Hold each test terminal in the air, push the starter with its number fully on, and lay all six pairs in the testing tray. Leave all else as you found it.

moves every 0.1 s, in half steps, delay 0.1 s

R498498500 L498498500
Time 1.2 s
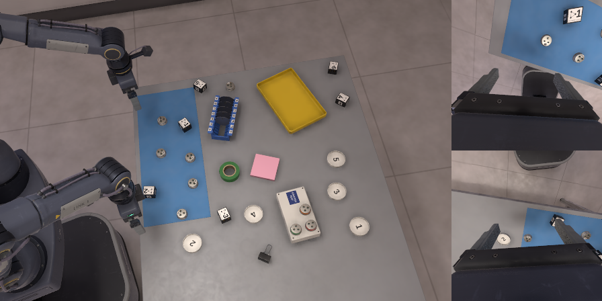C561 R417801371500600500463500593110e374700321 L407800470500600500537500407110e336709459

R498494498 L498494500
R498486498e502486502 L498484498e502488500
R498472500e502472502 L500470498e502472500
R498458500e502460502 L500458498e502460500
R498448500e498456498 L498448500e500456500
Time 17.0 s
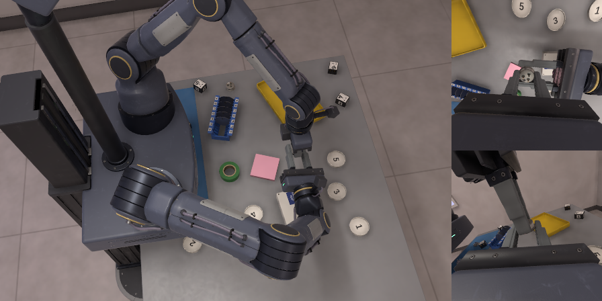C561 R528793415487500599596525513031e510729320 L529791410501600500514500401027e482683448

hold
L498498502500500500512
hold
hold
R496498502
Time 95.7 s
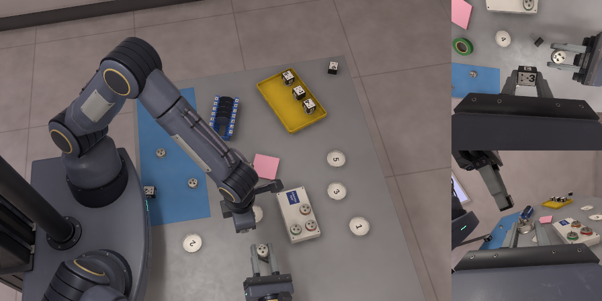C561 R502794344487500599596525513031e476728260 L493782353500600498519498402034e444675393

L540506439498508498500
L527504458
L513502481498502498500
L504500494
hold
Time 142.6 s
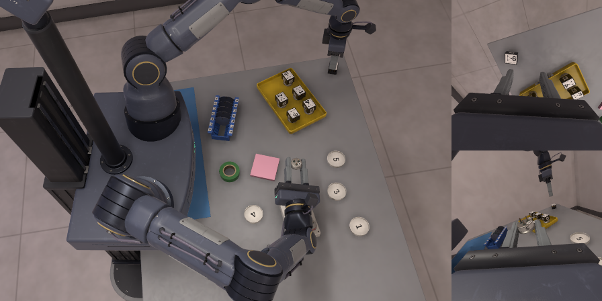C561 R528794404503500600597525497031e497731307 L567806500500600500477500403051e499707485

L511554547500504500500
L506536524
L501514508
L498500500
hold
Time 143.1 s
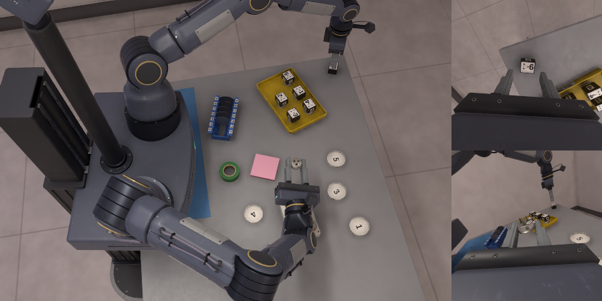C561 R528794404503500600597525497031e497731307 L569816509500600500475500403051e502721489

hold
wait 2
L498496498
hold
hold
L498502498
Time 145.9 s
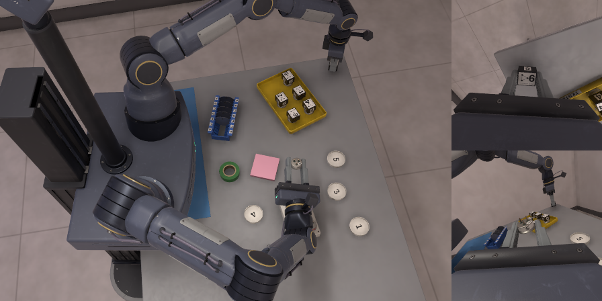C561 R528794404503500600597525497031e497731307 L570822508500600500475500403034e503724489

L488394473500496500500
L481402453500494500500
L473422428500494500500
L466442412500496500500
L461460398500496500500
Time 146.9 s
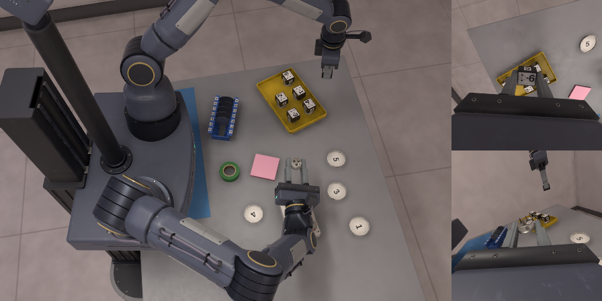C561 R528794404503500600597525497031e497731307 L556789472501600501484501401034e490687474

L459480395500494500500
L459480395500496500500
L461482396498496500500
L461482396498494500500
L459480395500494500500
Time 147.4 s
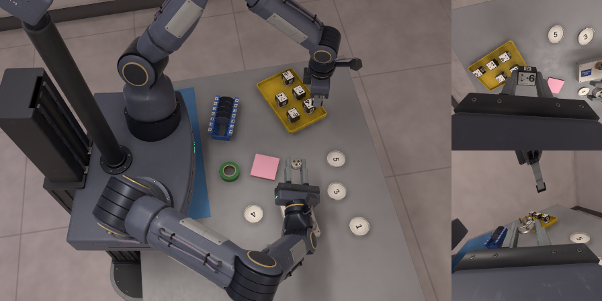C561 R528794404503500600597525497031e497731307 L545784444501600501489501401034e484678462

L459480395500496500500
L459484393500496500500
L461490398498494500500
L461498398
L461506404500496500500
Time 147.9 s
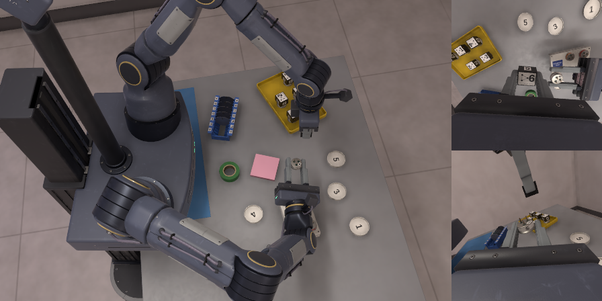C561 R528794404503500600597525497031e497731307 L535780417501600501494501400034e480674448

L469508422500496500500
L478506447
L488502473498498500500
hold
L498498502
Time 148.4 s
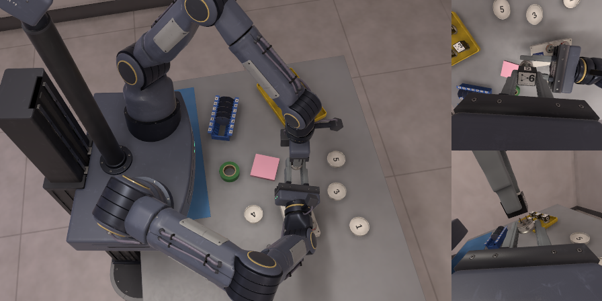C561 R528794404503500600597525497031e497731307 L528782399501600501497501400034e479675438

hold
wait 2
L498500504
hold
hold
L498498502
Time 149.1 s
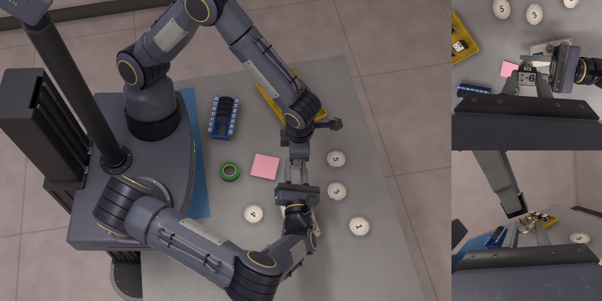C561 R528794404503500600597525497031e497731307 L528782399501600501497501400034e479675438

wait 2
L498506500
L498514498
L498516500
L498512502
L498512502
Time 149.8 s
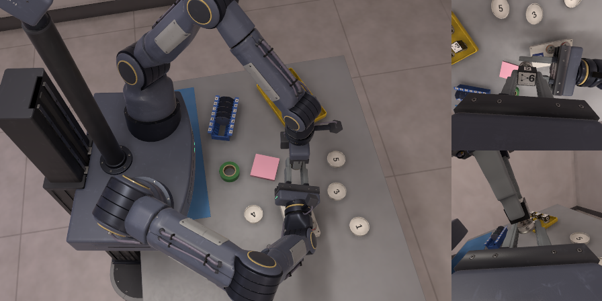C561 R528794404503500600597525497031e497731307 L528785399501600501497501400034e480676437

L498510502
L498508502
hold
hold
hold
L496512502
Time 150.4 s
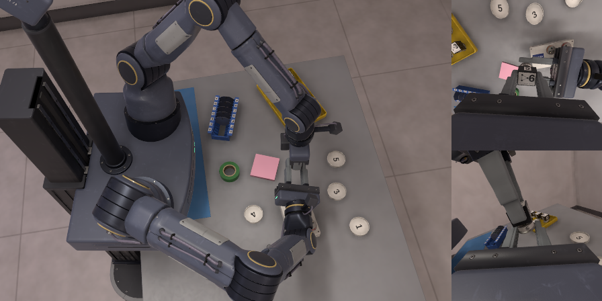C561 R528794404503501600597525497031e497731307 L528786399501600500497500400034e481677437

L496520502
L496526502
L496528502
L496528504
L496524504
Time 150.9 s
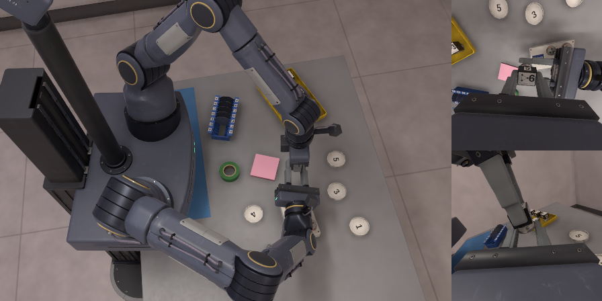C561 R528795403503502600597526497031e497732307 L528789399501600500497500400034e482678436

L496510504
L496496502
L496488502
L496486502
L496490500
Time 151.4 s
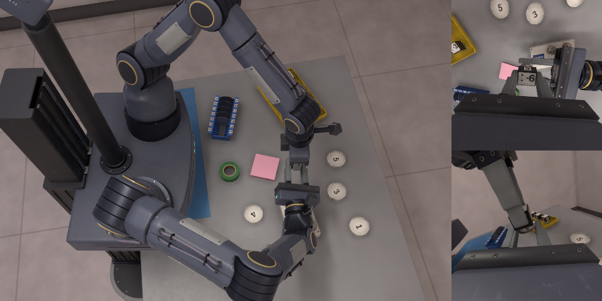C561 R528793404503500600597525497031e497731307 L528787399501600501497501400034e481677436

R498504500500500500500 L498492500
hold
L498494500
R498498502500500500500 L498494500500500498500
hold
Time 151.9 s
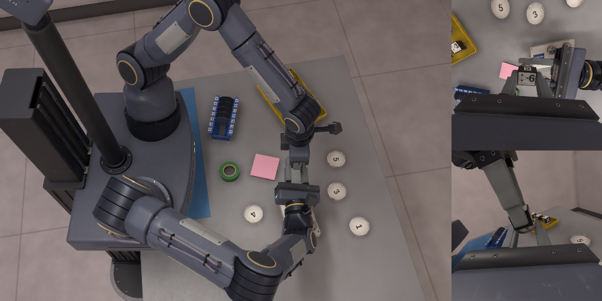C561 R528792404503499600597525498031e497731307 L528786399501600501497501400034e481677437

hold
hold
R498498502500500500500
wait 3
R498500502500500500517 L498500500
hold
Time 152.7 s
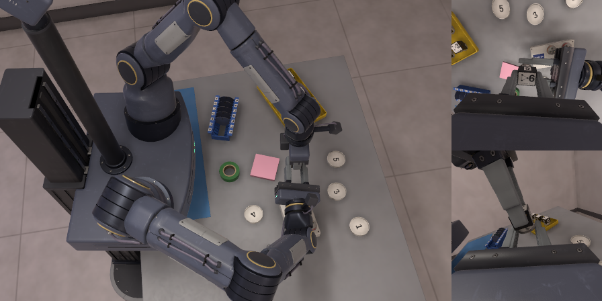C561 R528792404503499600597525498031e497731307 L528786399502600501497501400034e480677436

hold
hold
hold
L497496518
L497492544
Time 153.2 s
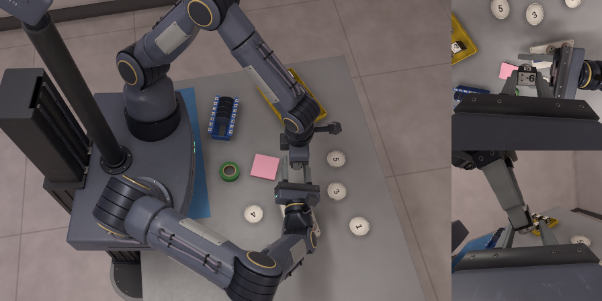C561 R528792404503499600597525498048e497731307 L528786399502600501497501400034e480677436

L497490570500498502500
R498498502 L496490588500494502500
L493498597500488500500
L487508603500484500500
L483516605500484500500
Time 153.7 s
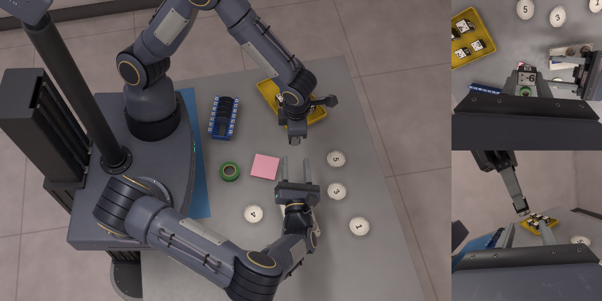C561 R528792404503499600597525498048e497731307 L528785417501600501501501400034e478673447

L481520604500484500500
L481522606500484500500
L481522604500482500500
L481522604500482500500
L481522604502484502500
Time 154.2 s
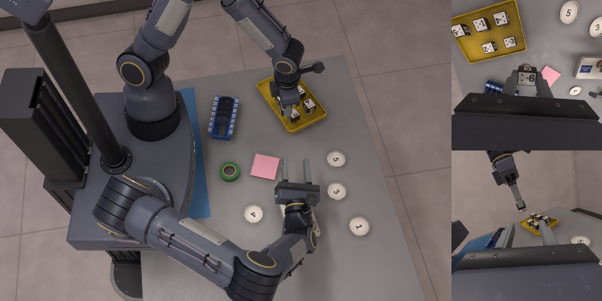C561 R528792404503499600597525498048e497731307 L523791447501600500518500402034e475671460

L483520603502484500500
L483520601500484500500
L481522604500482500500
L483526601500482500500
L484540593500482500500
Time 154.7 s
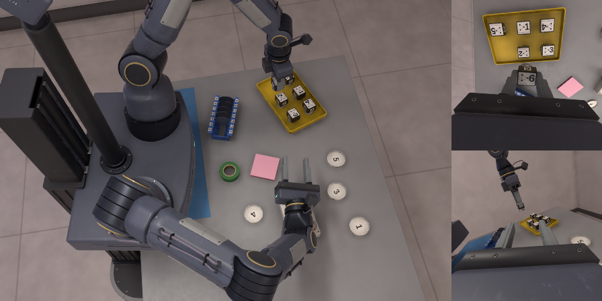C561 R528792404503499600597525498048e497731307 L519797474500600501533501406034e474673472

L485560579500484500500
L490576553502486500500
L494584528502488500500
L497578510500492500500
L496564502
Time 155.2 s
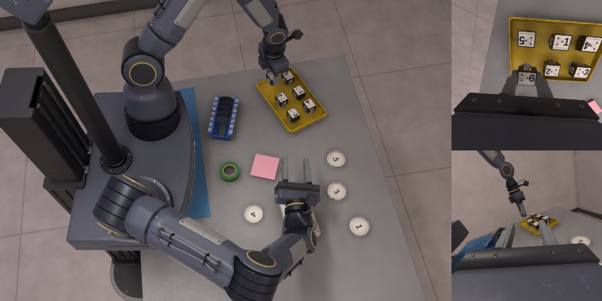C561 R528792404503499600597525498048e497731307 L517815489499600501545501411034e484684481

L498544500
L498528500
L498514500
hold
hold
